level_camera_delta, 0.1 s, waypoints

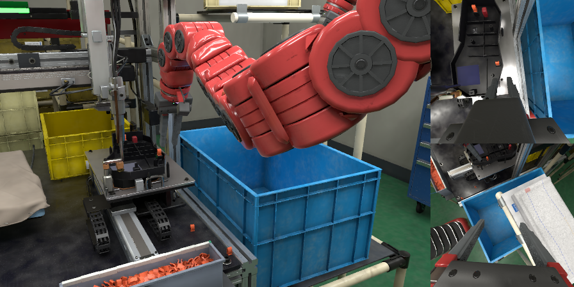R 240 106 997, -43 90 7, 11 -3 99, 80. L -118 288 894, -17 93 34, 90 1 43, 20. Camera 1304, 0 31 95, 100 0 0

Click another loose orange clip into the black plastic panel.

R500500500500500500500 L528499470500498499504
